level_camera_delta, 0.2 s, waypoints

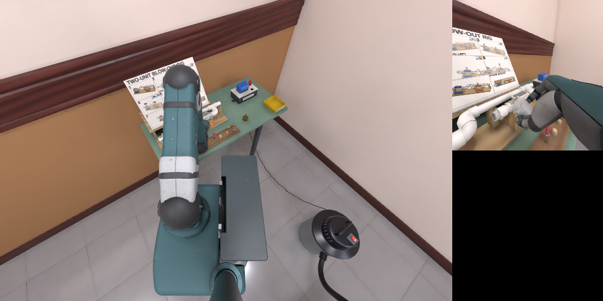R -161 751 636, -44 70 57, 57 -27 78, 15, tips 15 26 124, 15 67 125, 7 44 63. Base. Head -90 58. Camera 912, 0 85 53, 100 0 0

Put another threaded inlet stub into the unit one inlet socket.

R439495480489476478485t501517495i503483495m500500500 B500500500
